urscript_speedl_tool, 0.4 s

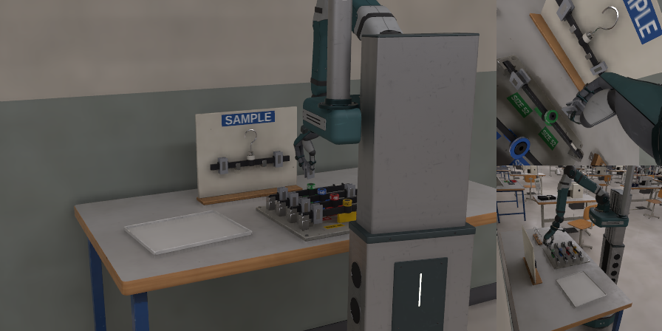R 192 462 1935, 21 98 -2, -56 14 82, 15, tips 15 32 124, 21 64 125, 4 62 125. Base. Camera 593, 0 23 97, 100 1 0

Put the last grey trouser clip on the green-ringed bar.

speedl(in_tool([0.000, 0.000, 0.000, 0.00, 0.00, 0.00]), a=5)
rq_move(254)
set_thumb([0.000, 0.000, 0.000])
set_index([0.000, 0.000, 0.000])
set_middle([0.000, 0.000, 0.000])
set_base([-0.021, 0.002, -0.412])
